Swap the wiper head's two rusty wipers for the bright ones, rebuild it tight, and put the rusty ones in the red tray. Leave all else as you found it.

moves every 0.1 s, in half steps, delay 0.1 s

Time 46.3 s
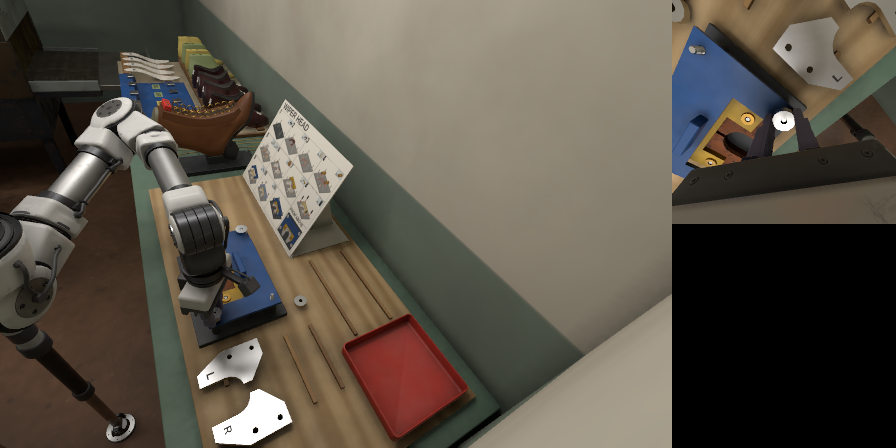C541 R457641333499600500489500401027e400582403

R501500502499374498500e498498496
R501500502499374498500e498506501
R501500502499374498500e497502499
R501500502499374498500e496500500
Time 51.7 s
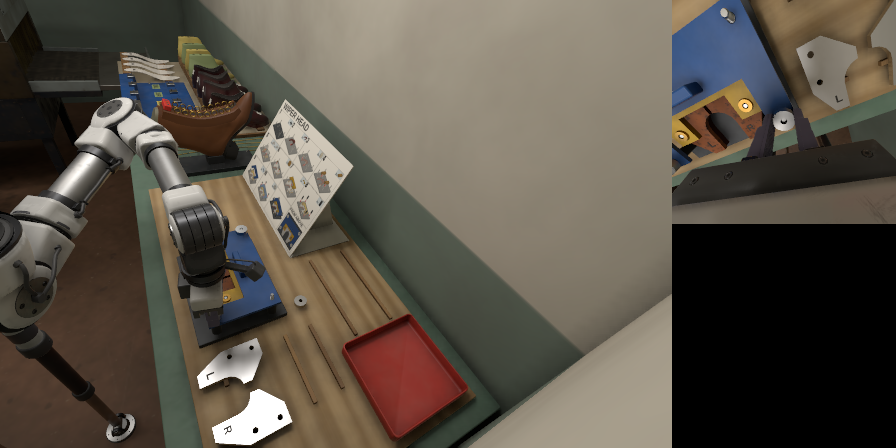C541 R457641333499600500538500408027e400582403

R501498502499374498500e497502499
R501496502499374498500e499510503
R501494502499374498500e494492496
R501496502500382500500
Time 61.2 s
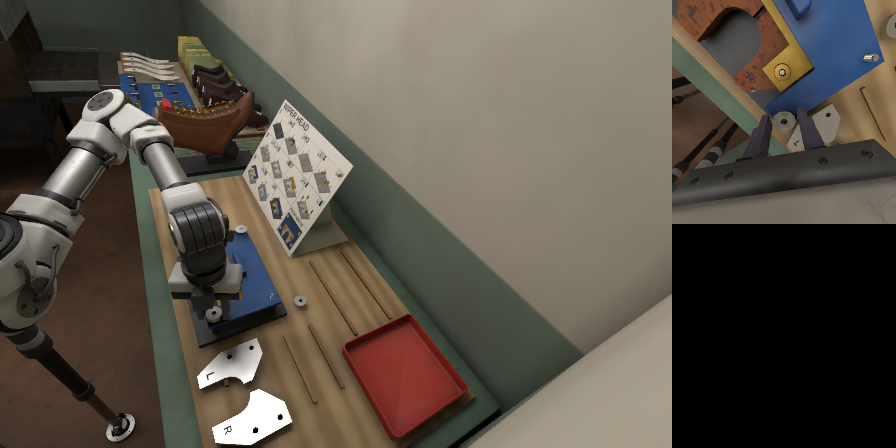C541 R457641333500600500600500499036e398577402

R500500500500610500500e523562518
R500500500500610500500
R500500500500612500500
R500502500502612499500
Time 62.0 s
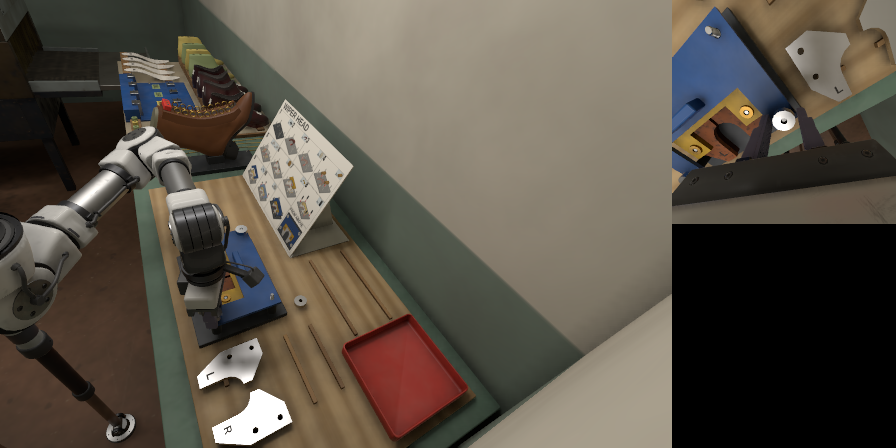C541 R457641333500600500500500400036e405597406

R500500500500604500464
R500500500500570500500
R500500500500532500500
hold
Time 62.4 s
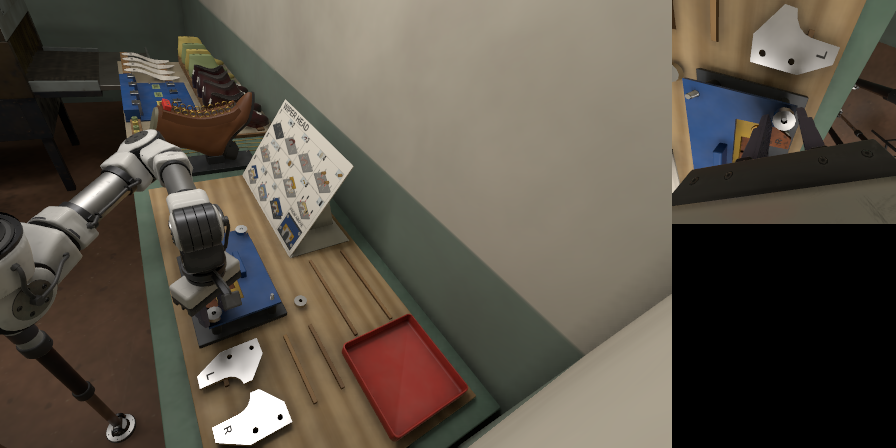C541 R457641334500600500444500417036e406599406

R500500500
hold
hold
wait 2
R500500500500458500500
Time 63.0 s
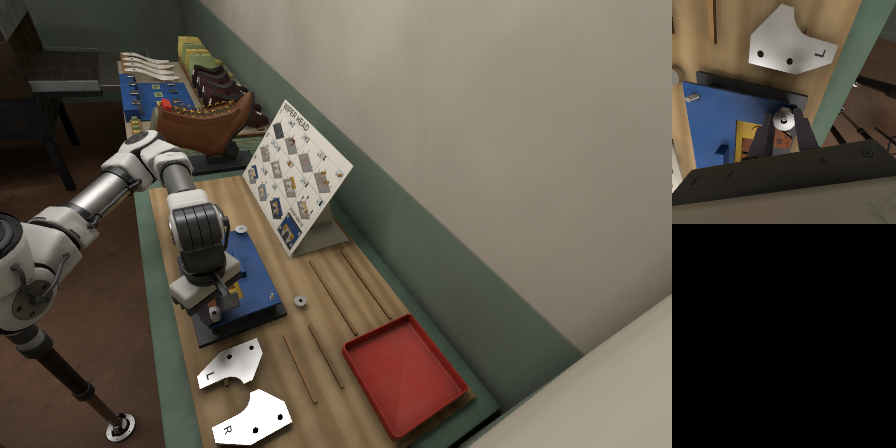C541 R457641334500600500443500418027e406599406

R500500500500414500500
R500500500500390500500
R500500500500388500500
R500500500500388500500
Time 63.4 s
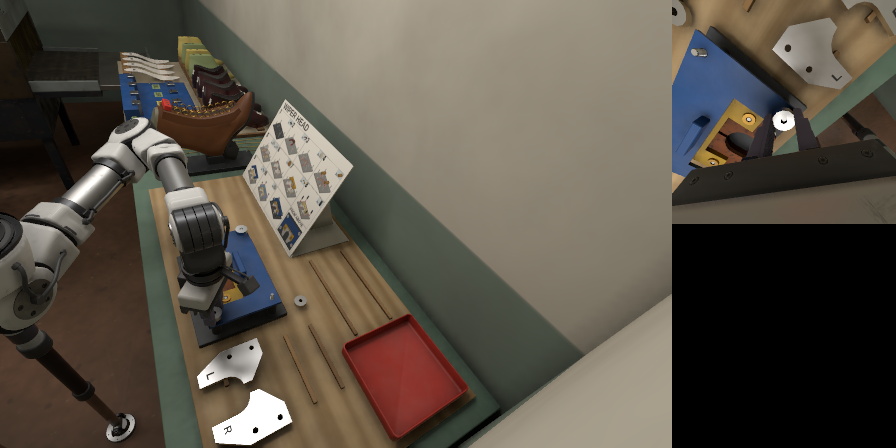C541 R457641333500600500497500400027e403592406

R501500502500390500500
R501500502499390498500e485468492
R501500502499388498500e491484496
R501498502500388500500e501504502
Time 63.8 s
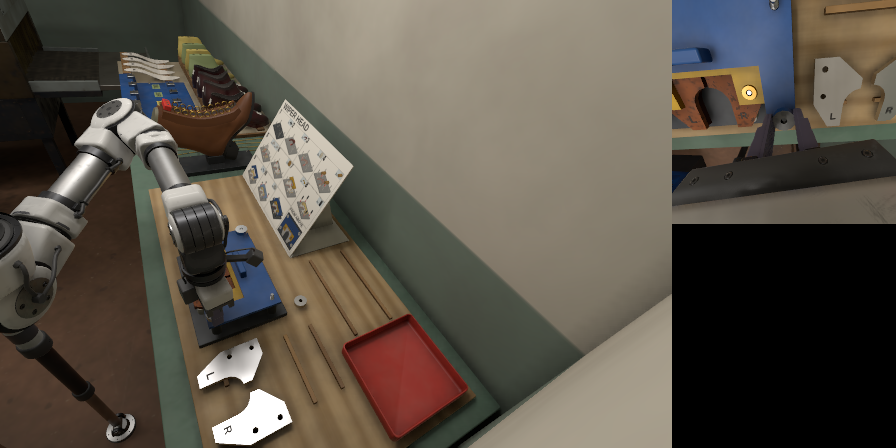C541 R457641333500600500568500427027e399582403

R501496502500388500500e498492496
R501496502500390500500e500500500
R501496502500396500500e495488496
R501498502500432500500
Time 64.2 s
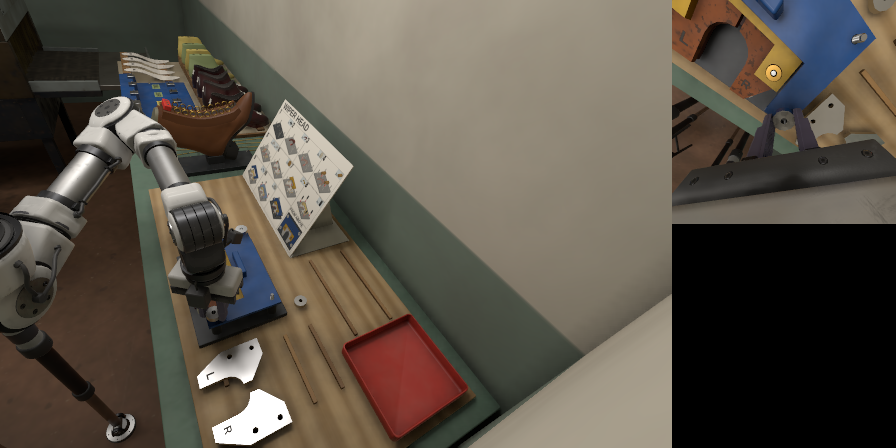C541 R457640333500600500600500496027e399581403

hold
hold
hold
R500502500
R500504500500500500510
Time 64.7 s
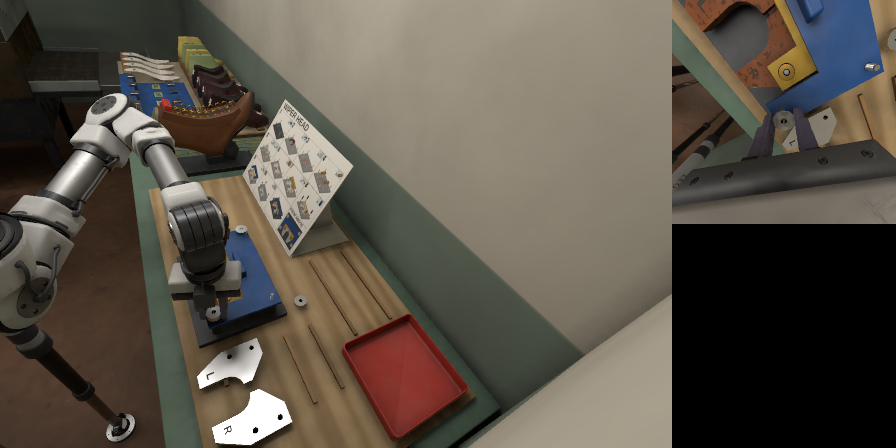C541 R457640333500600500599500517027e398580402

R500504500500498500509
R501502502500504500500
R501500502502542499500
R500500500502582499500e518544513
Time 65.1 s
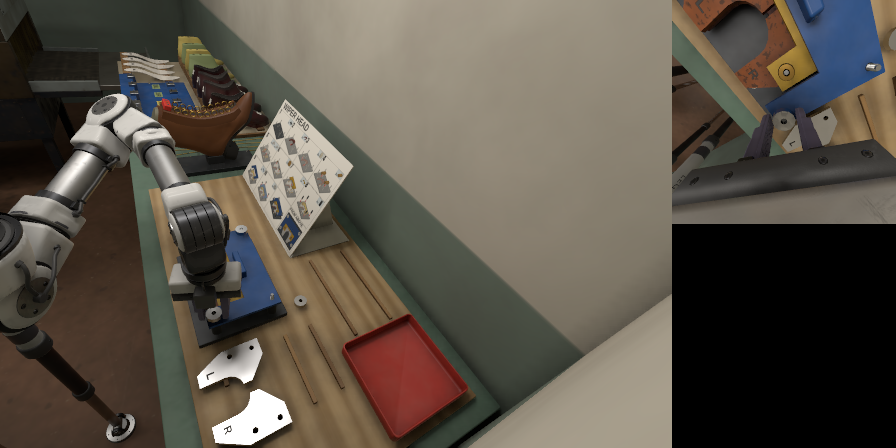C541 R457641334500600500599500514036e398580403

R499500498500606500500
R500500500500610500500
R500500500502612499500e525558510
R500502500502612499500
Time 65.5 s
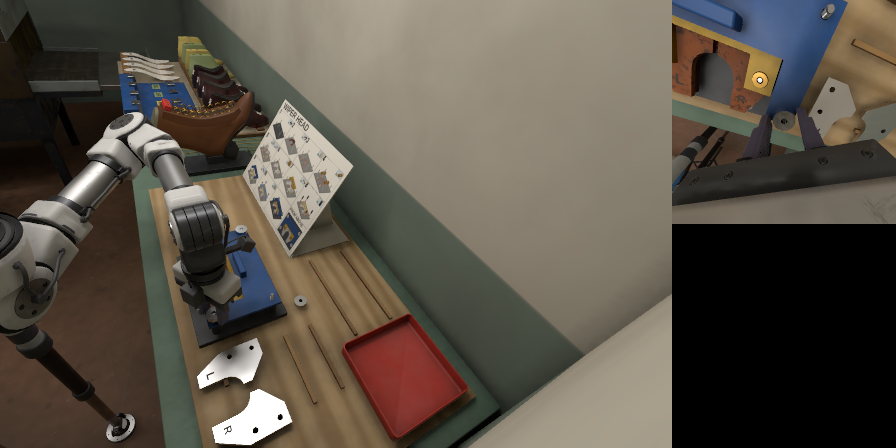C541 R457640334500600500583500445036e402590405

R500502500500612500500e513530503
R500500500500610500500e506512499
R500498500502610499500e501494497
R500500500502612499500e502500499
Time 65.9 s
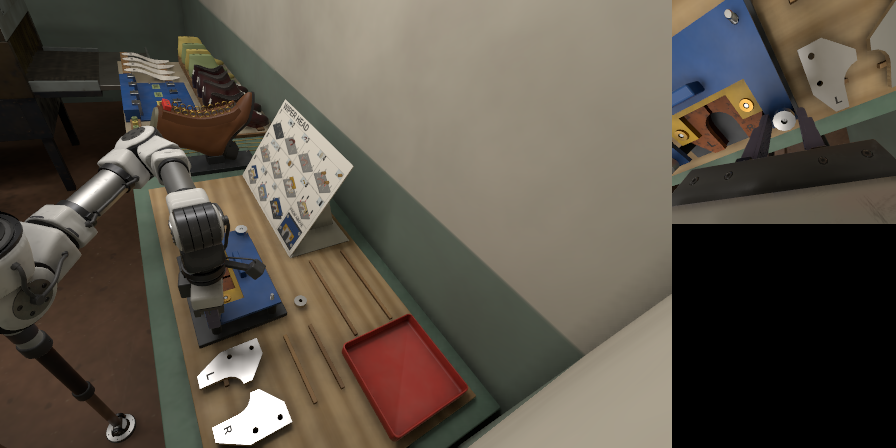C541 R457641334500600500520500402036e405597406

R500500500501612502500e500494500
R500500500500604500464e500502500
R500500500500570500500
R500502500500532500500
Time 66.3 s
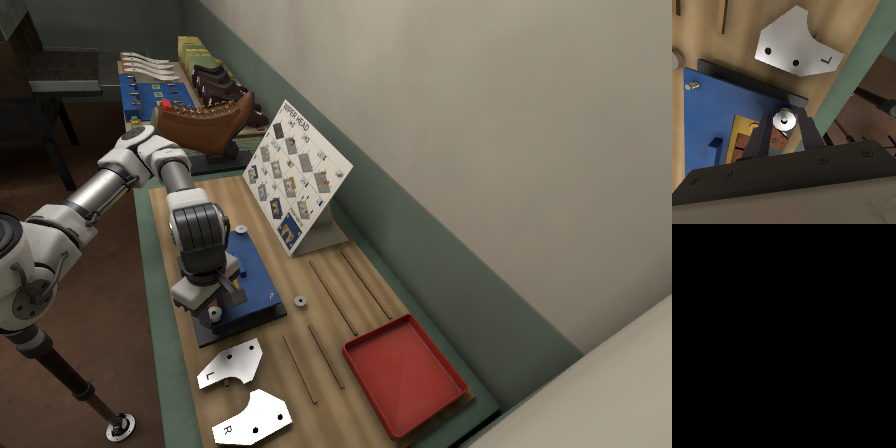C541 R457641334500600500448500415036e405596406

R500500500
hold
hold
hold
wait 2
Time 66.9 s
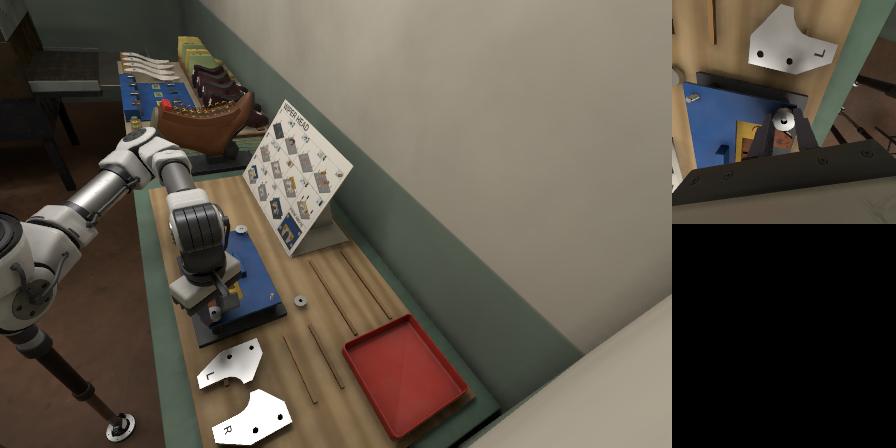C541 R457641334500600500442500418027e405598406

R500500500500456500500
R500500500500412500500
R500500500500390500500
R500498500500390500500
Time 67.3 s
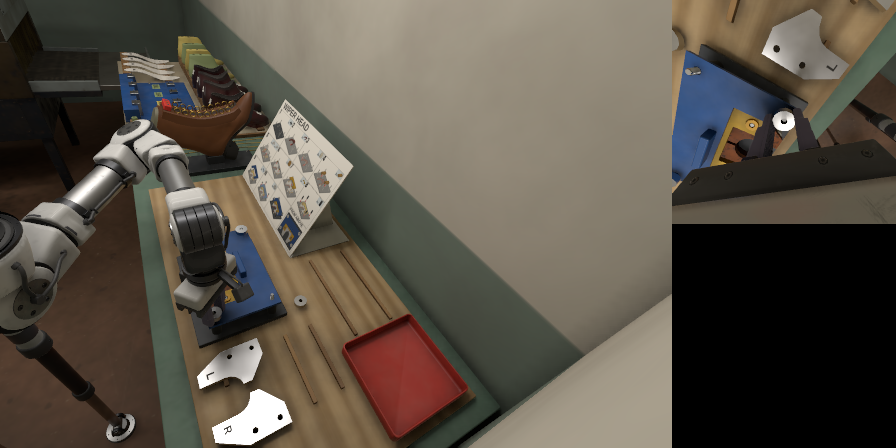C541 R457641334500600500478500403027e404593406

R500498500500390500500
R501498502500390500500e478452489
R500500500499388498500e488478495
R500500500499388498500e498502501
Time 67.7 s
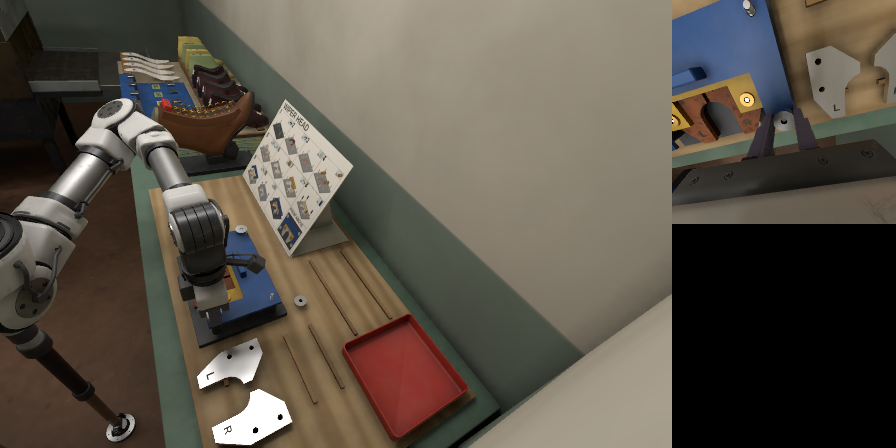C541 R457641333500600500553500415027e400582403

R500498500500388500500e502498499
R500496500498390501500e503506501
R500496500498390501500e496492497
R500496500500396500500
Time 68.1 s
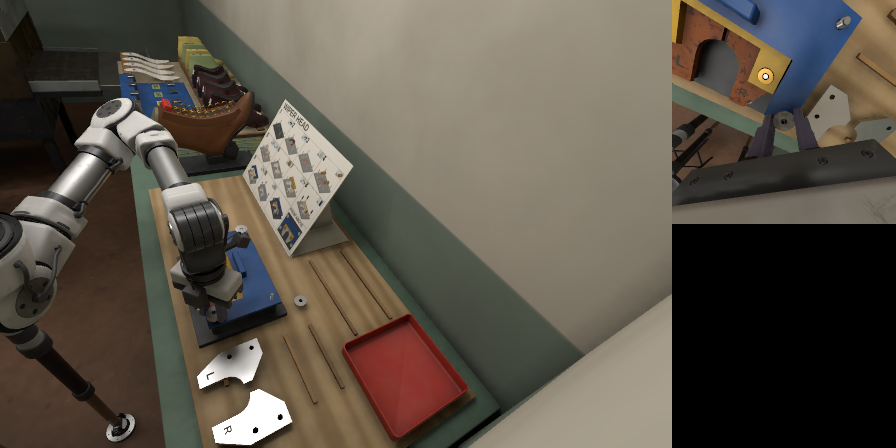C541 R457640333500600500597500477027e399582403

R500498500500432500500
R500498500500472500500
hold
hold
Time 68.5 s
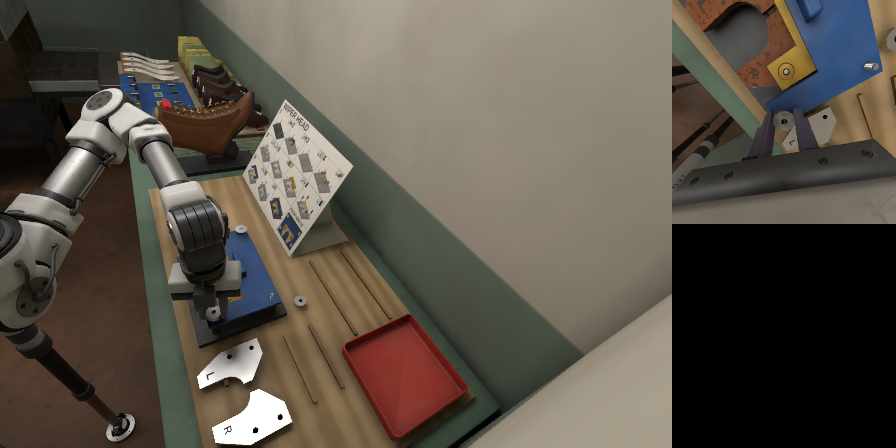C541 R457640333500600500599500517027e398577402

R501476502500518500500
R505454506500536500500e505514504
R526448525502560499500
R548462545502578499500
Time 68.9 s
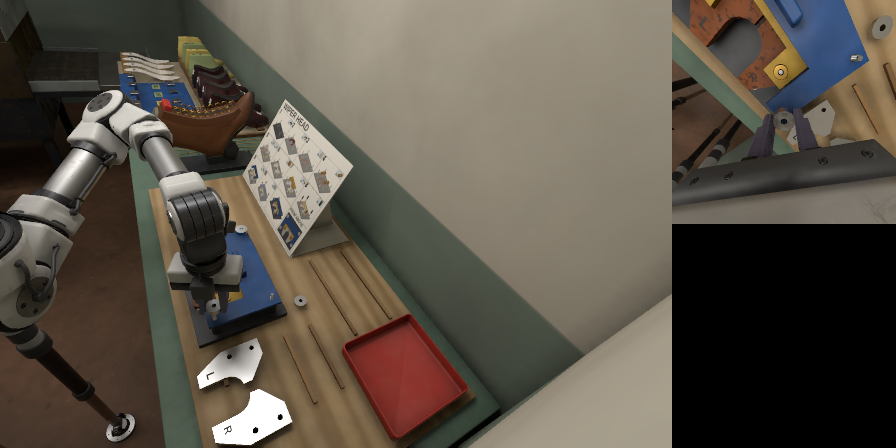C541 R458634334500600500600500501027e398578402

R567486565500594500500
R574508574501606502500
R577520575502612499500e538576512
R576524573502612499500e538572508
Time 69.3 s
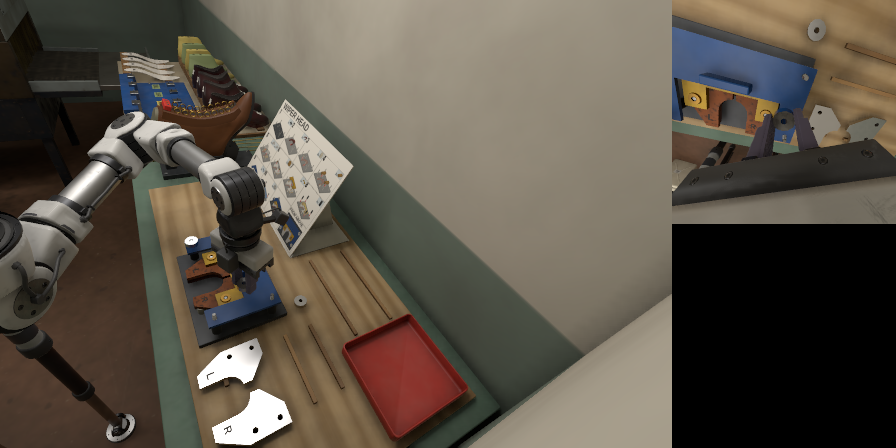C541 R471632348499600500578500437027e403589405

R575532572502612499500
R572540571502612499500
R563552562502606499500e514508497
R551562550502594499500e503480496
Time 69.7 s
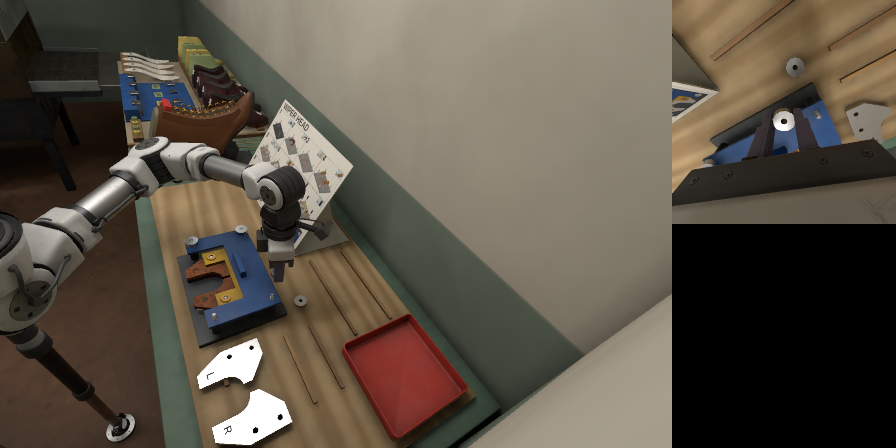C541 R486638362500600499511499401027e410602406

R534566534501578497500e502498499
R520564521499562498500e499524503
R509556509499544498500e501528502
R504540503502530499500e499524503
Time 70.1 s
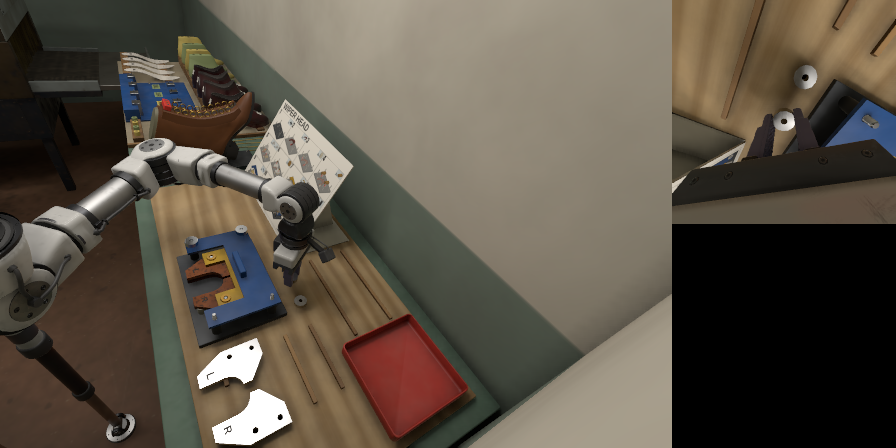C541 R493652368500600499460499408027e411603406

R500520500502516499500e501516502
R499508498500506500517e498504501
hold
hold
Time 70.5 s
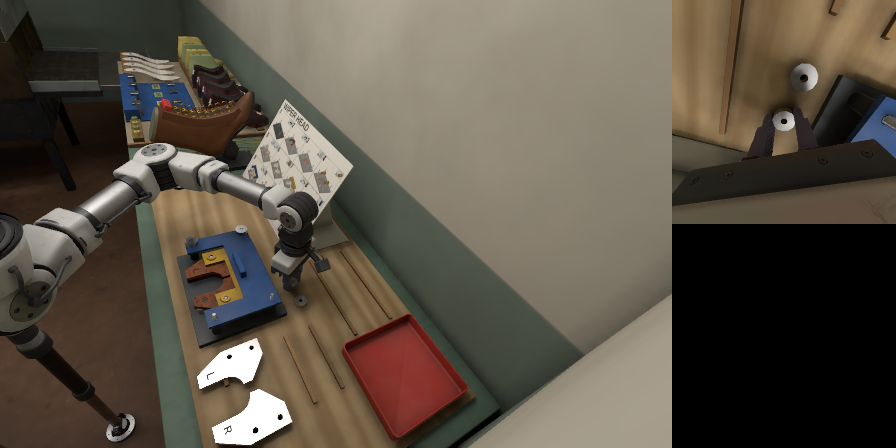C541 R493656368500600500451500413027e411606406

hold
R500500500
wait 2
R498476501500524500500
R496450505500550500500
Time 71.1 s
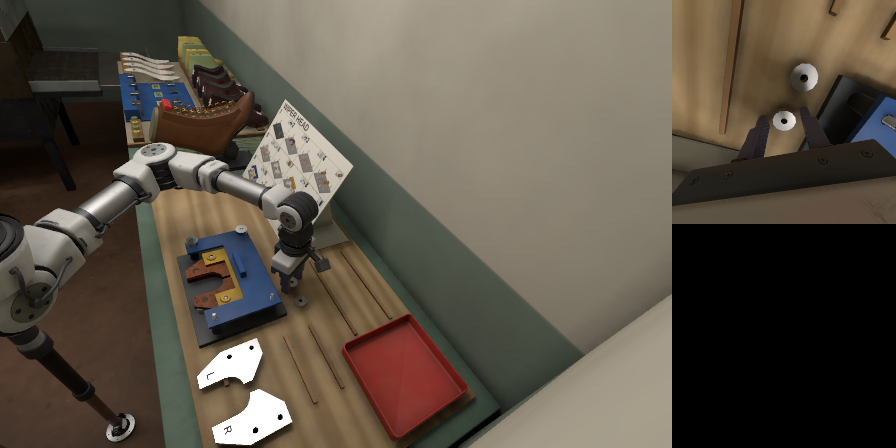C541 R493655368500600500451500413044e411606406

R484432513500578500500
R472430524501596502500e469460505
R455442535501608502500e449452506
R445456542501612502500e429450507
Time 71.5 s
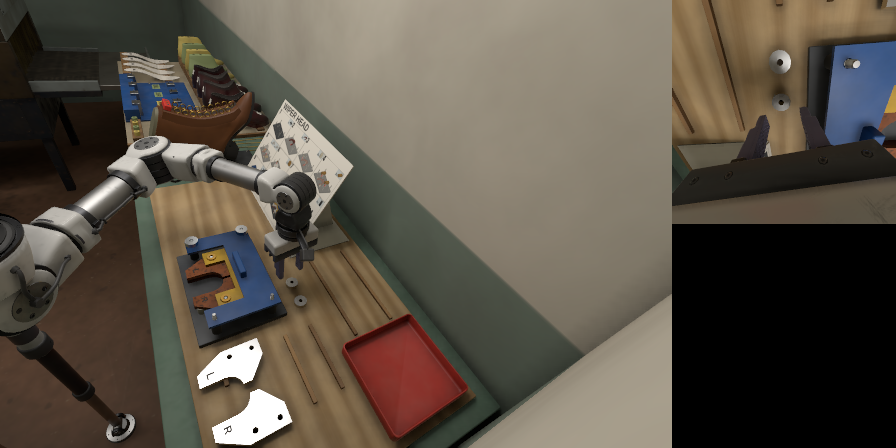C541 R490644371500600500416500446044e408601406

R439474547498614501500e425474507
R440482549498614501500e424480505
R437490548501614502500e427500506
R433492550501614502500e422492502
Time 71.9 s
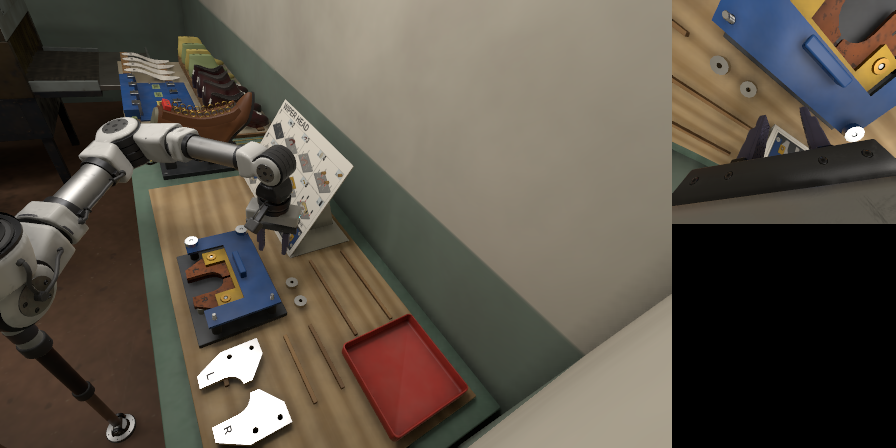C541 R478637380500600499403500522044e393594407

R433496553501612502500e421502500
R431496554500608500500e418490493
R437496548500594500500e428498492
R445494542501574502500e441508494
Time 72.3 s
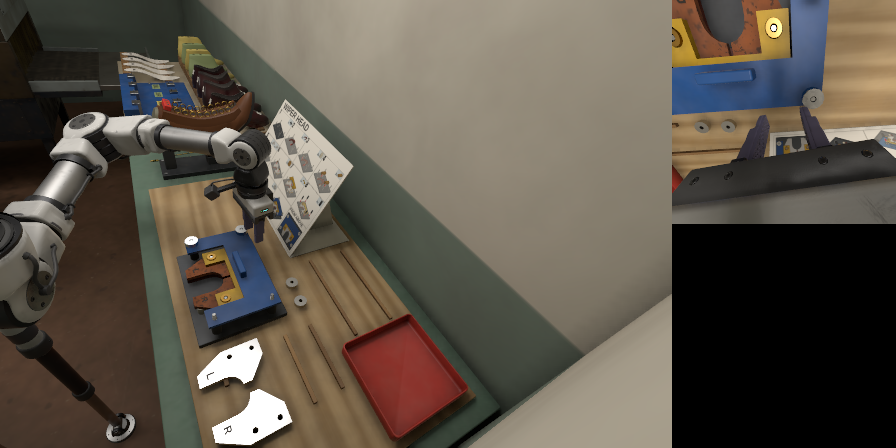C541 R464636390500600500447500585044e377593407

R468498525501542502500e470512498
R488500511500516500500
hold
hold
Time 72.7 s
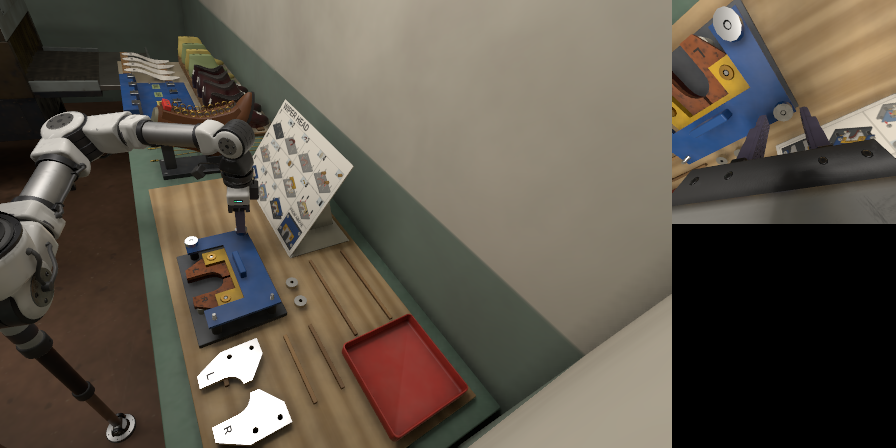C541 R457635396500600500479500598044e368595406

R501514497501500502500
R503528496
R503534496
R502528499
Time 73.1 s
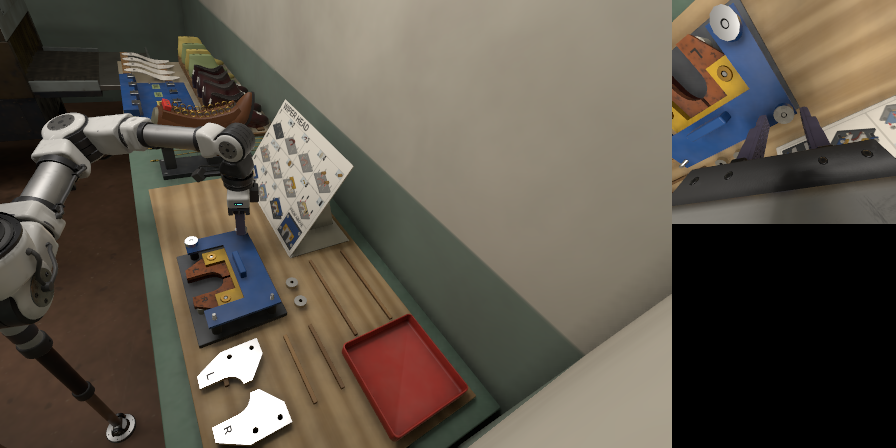C541 R457638396500600500479500598044e369596407

R500516500
hold
hold
R500500500498500501460
R500500500498500501460
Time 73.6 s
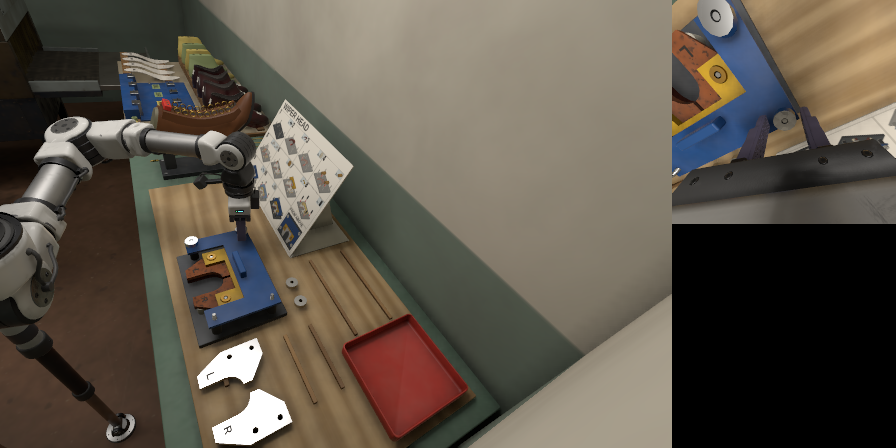C541 R457642396500600500479499598044e369598407

R500500500500500500460
hold
hold
R499500498500500500471
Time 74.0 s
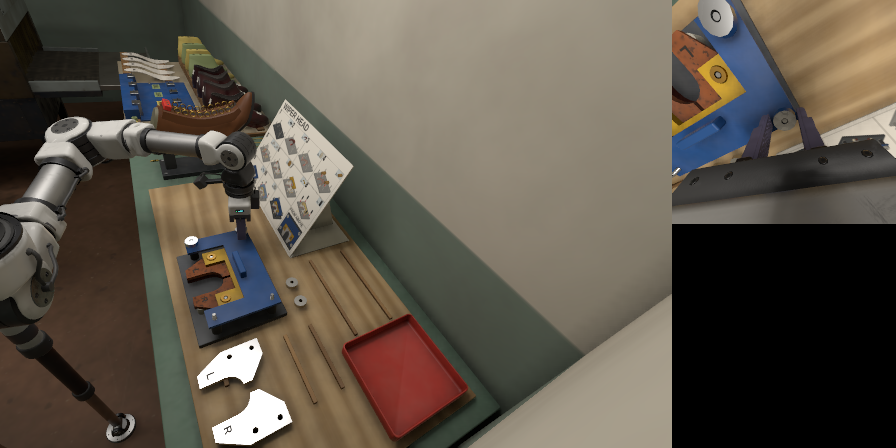C541 R457642396499600500479500598035e369598407

hold
hold
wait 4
R499500498500450500500
R499500498500400500500
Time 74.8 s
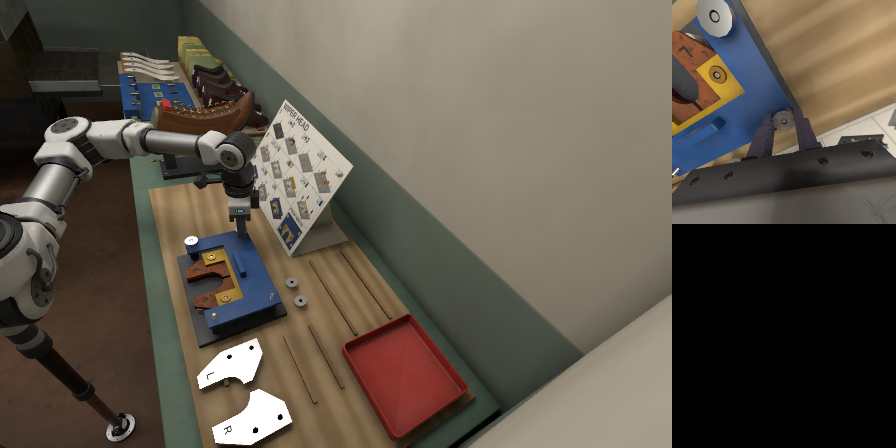C541 R457642396500600500477500597027e369598407

R499500498500374500500
R499500498500374500500e495460489
R499500498499372498500
R499500498499372498500
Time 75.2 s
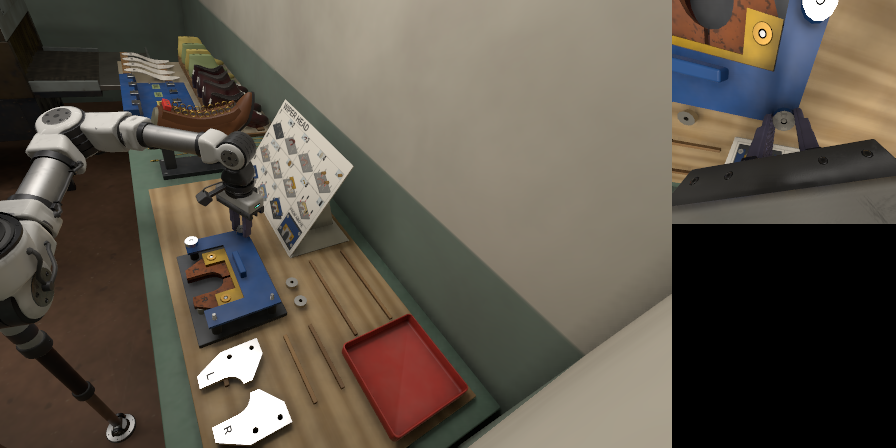C541 R457642396499600500411499546027e368592406

R499500498500372500500
R500500500500372500500
R500500500500372500500e500484496
R500500500500372500500e500498500
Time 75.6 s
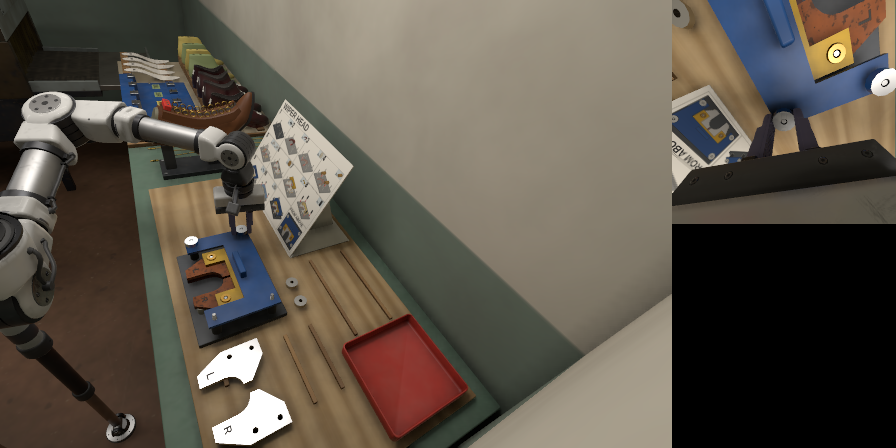C541 R457642396500600500409500459027e367584403

R500500500500372500500e501506502
R499500498502372499500e503492496
R499500498502372499500e503504501
R500500500502374499500
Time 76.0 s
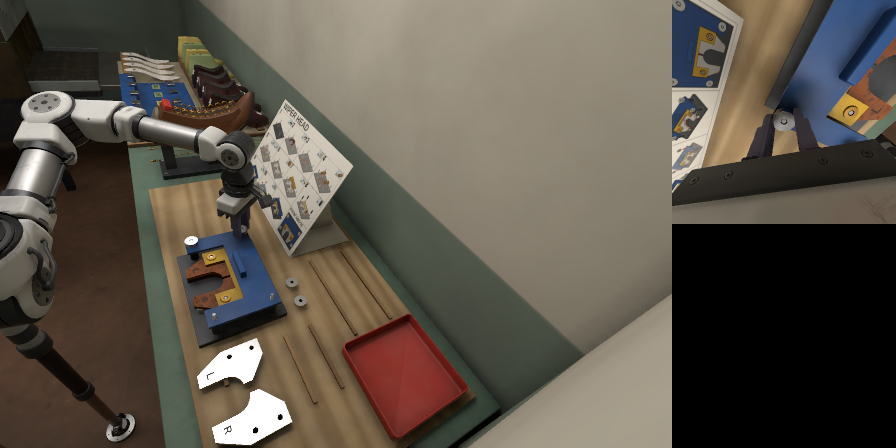C541 R457642396500600500476500403027e367583403

R500500500500374500500e504508503
R500500500500372500500
R499500498501372502500e501504502
R499500498501372502500e500498500
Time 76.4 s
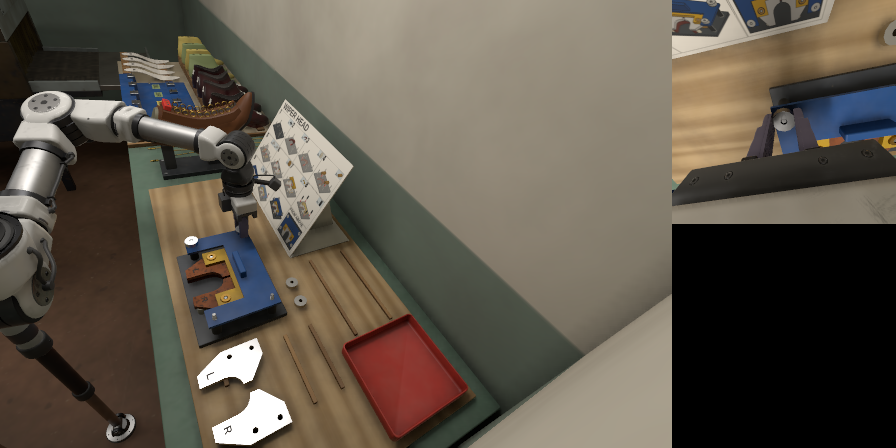C541 R457641396500600499561500420027e367583403

R499500498501372502500e500510504
R499500498501372502500e503498501
R499500498501374502500e500498500
R499500498501382502510e503500501
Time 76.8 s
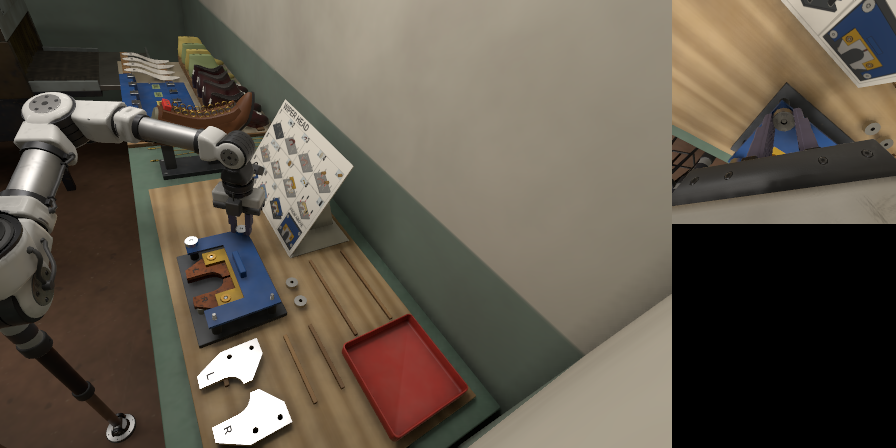C541 R457641396500600500600500498027e367584403

R500500500501420502509
R499500498500472500500
R501500497500538500500
R502500499501590502500
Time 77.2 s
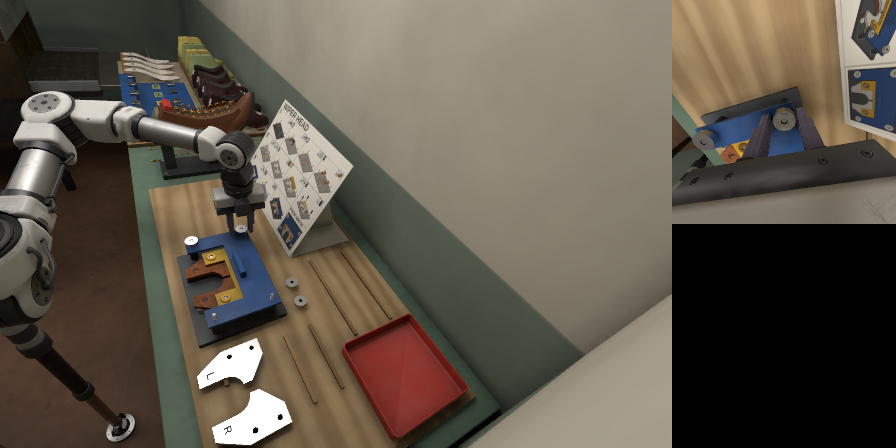C541 R457641395500600500592500539036e367583403

R501500502501616502500e507542514
R500500500500622500500
R500500500498622501500
R500500500500622500500
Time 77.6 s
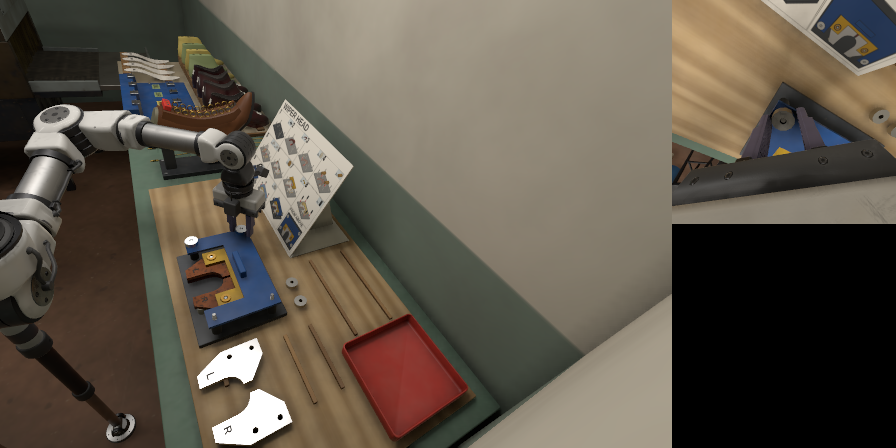C541 R457641395500600500592500461036e368591405

R500500500500622500500
R500500500500622500500
R500502500500622500500e503506501
R500502500500620500500
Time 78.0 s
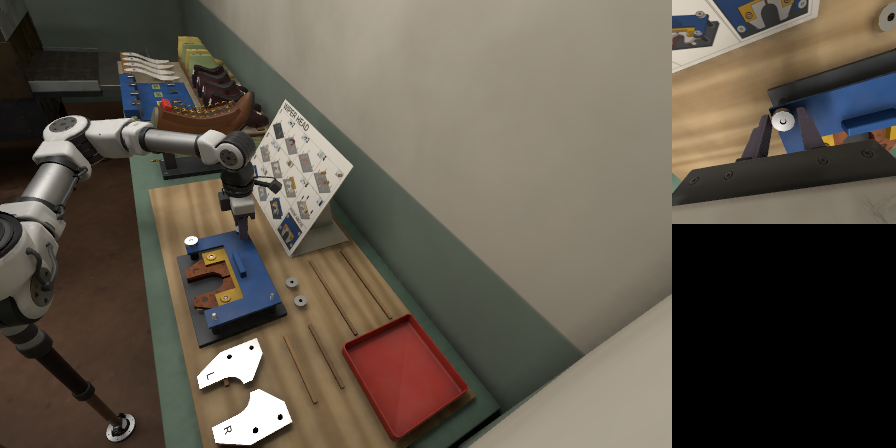C541 R457641396500600500531500405036e368597407

R500500500500620500500
R500500500498622501500e502496499
R500500500499622503500
R500498500500622500500
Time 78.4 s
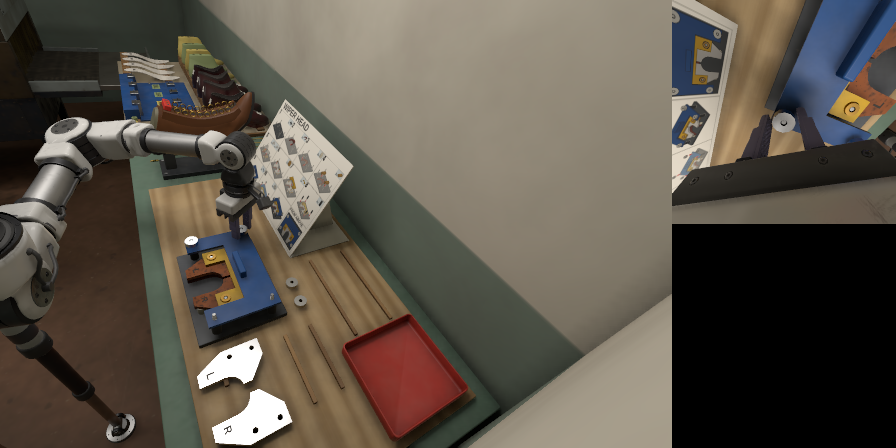C541 R457642396500600500449499414036e369598407

R502500499500622500500e500498500
R500502500500622500500e496488497
R498500501500620500500
R500500500498622501500e497494499
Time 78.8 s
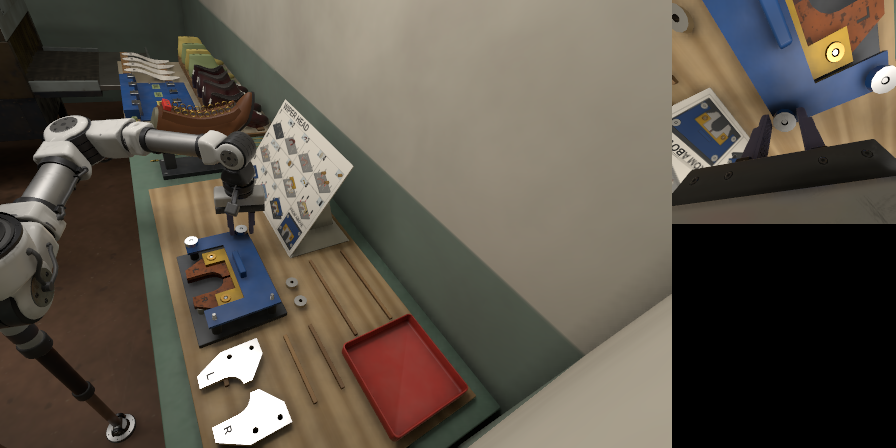C541 R457641395500600500402500483036e369597407

R500500500500622500500
R500498500500622500500
R500500500500622500500e500500500
R501500502501614502464e501486497
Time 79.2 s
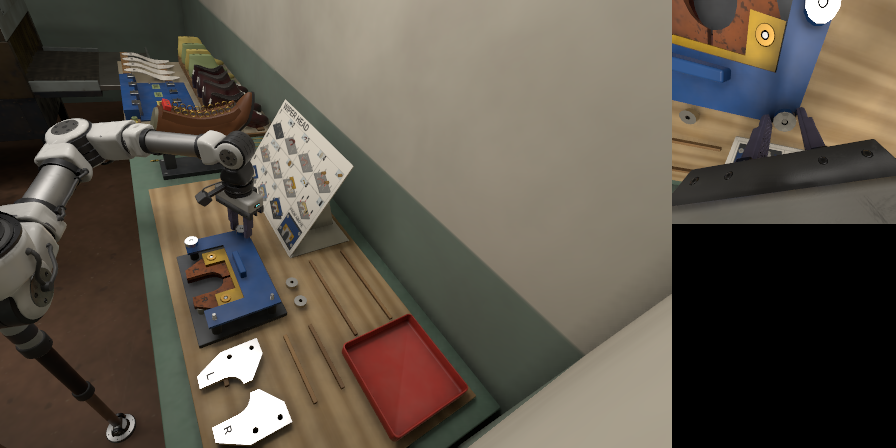C541 R457641395500600500423500563036e369599407

R498500501501576502500
R499500498500534500500
hold
hold
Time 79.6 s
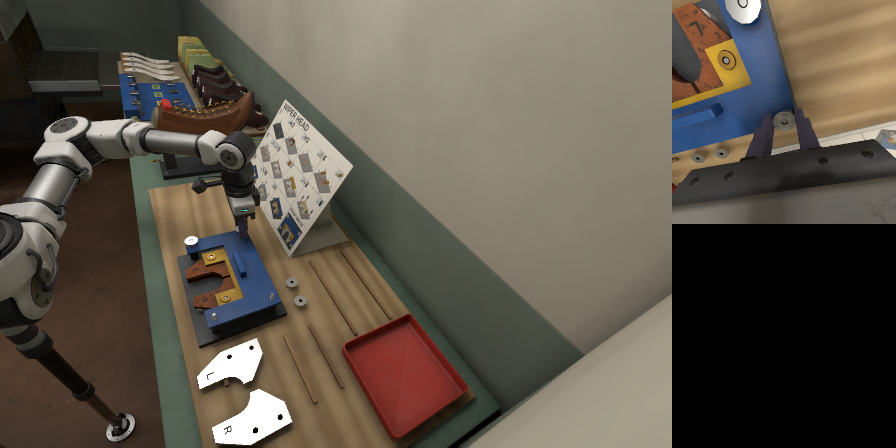C541 R457641396500600500458500591027e369597407

hold
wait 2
R502500499500450500500
R502500499500400500500
R502500499500374500500e495460491
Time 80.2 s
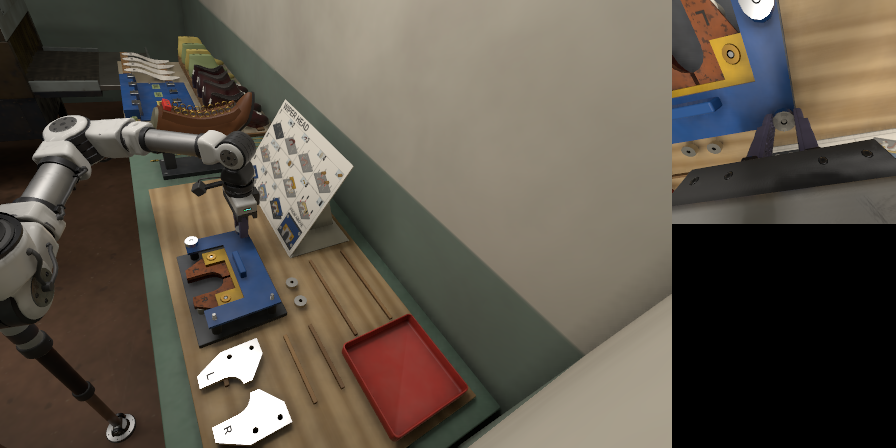C541 R457641396499600500440499580027e368597407

R502500499500372500500
R502500499500372500500
R500500500502372499500
R500500500502372499500e494454485
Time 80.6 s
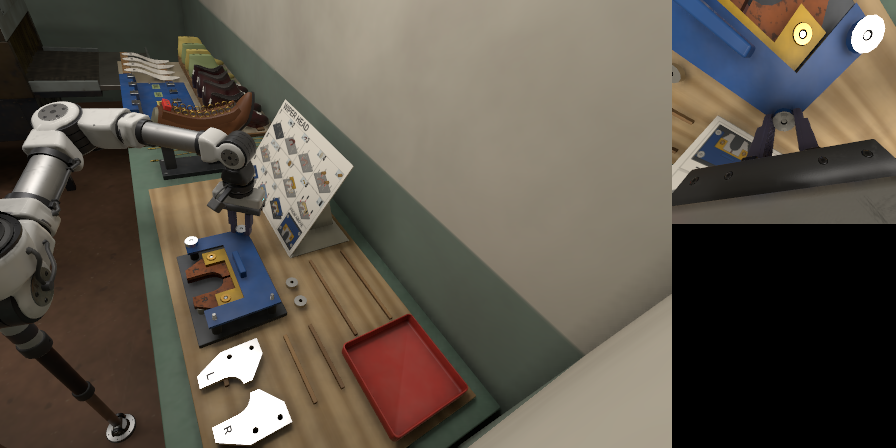C541 R457641396499600500400499503027e368589405

R500500500502372499500e497472490
R500500500502372499500e497488495
R500500500502372499500e498504501
R500500500502372499500e498502501
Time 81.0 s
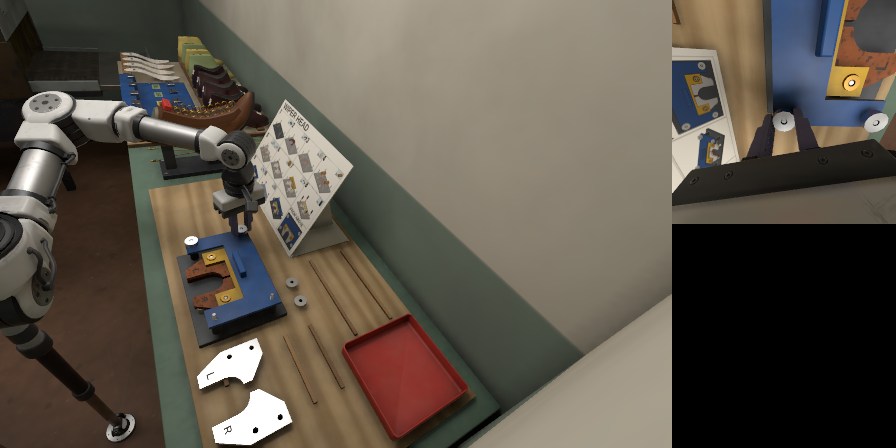C541 R457641396499600499436499423027e367583403

R500500500502372499500e499494498
R500500500502372499500e499498498
R500500500503374501500e497498499
R500500500503374501500e501504502
